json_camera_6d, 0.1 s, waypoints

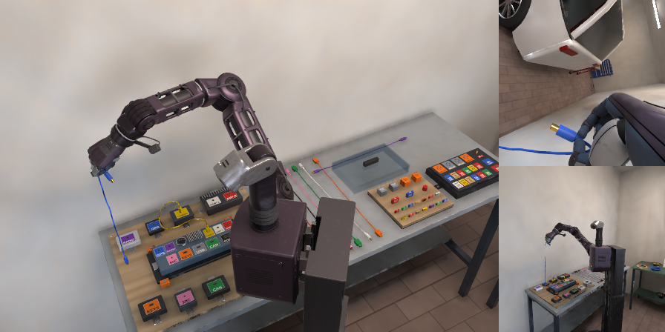R -385 16 1209, -38 49 79, -64 47 -61, 0, tips 14 30 91, 16 43 92, 6 38 53, -8 36 47, -18 36 43. Base. Camera 1311, -6 -75 -65
{"arm": {"position": [-0.385, 0.016, 1.209], "rotation": [0.666, 0.734, -0.129, -0.640, 0.474, -0.605], "gripper": 0.000, "thumb": [0.014, 0.030, 0.091], "index": [0.016, 0.043, 0.092], "middle": [0.006, 0.038, 0.053], "ring": [-0.008, 0.036, 0.047], "little": [-0.018, 0.036, 0.043]}, "base": [0.000, 0.000, 0.000]}

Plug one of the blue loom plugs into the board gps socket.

{"arm": {"position": [-0.405, 0.058, 1.215], "rotation": [0.672, 0.730, -0.123, -0.633, 0.481, -0.606], "gripper": 0.000, "thumb": [0.015, 0.037, 0.087], "index": [0.017, 0.037, 0.088], "middle": [0.006, 0.038, 0.053], "ring": [-0.009, 0.036, 0.046], "little": [-0.018, 0.035, 0.043]}, "base": [0.000, 0.000, 0.000]}
